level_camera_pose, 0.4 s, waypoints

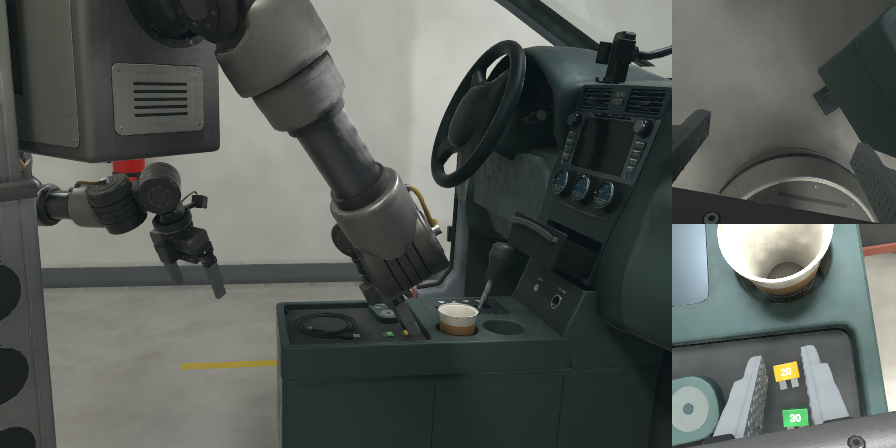R 142 433 1086, 47 87 11, 23 0 -97, 28. L -255 381 1145, 22 93 30, 79 0 -61, 110. Camera 439, 0 22 98, 100 -2 0
R535608522547587511523500403028 L436595536522593530579500439110

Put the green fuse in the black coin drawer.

R535606522 L436595536521593529580501439110
